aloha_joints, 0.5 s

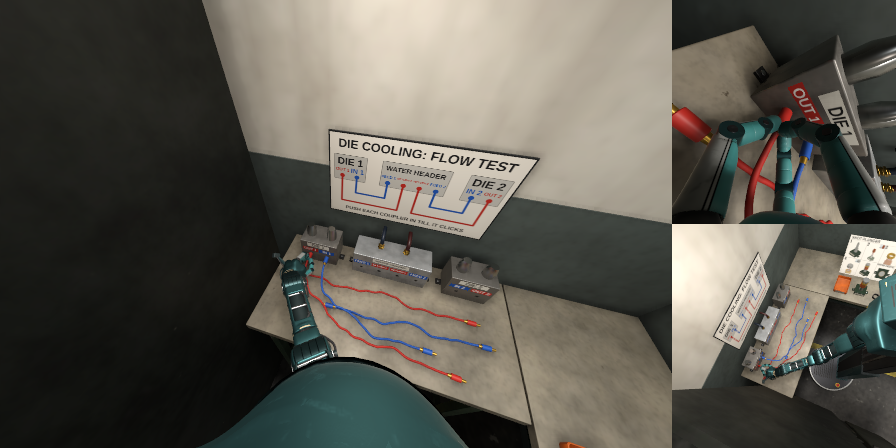R joints -27 20 57 5 -27 80, 634 184 57, 86 -25 -45, -3 -89 46, 2, tips 0 -13 152, 1 1 146, -12 7 152. Torso joints 837. Base. Camera 105 10 852, 68 7 -73, 10 -99 0
[-0.465, 0.356, 0.989, 0.081, -0.466, 1.391, 0.01, 0.000, -0.013, 0.152, 0.001, 0.001, 0.146, -0.012, 0.007, 0.152, 0.837, 0.000, 0.000, 0.000]

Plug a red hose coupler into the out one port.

[-0.489, 0.321, 1.039, 0.025, -0.467, 1.453, 0.00, 0.000, -0.006, 0.149, 0.002, 0.002, 0.148, -0.002, 0.002, 0.147, 0.837, 0.001, 0.000, -0.002]
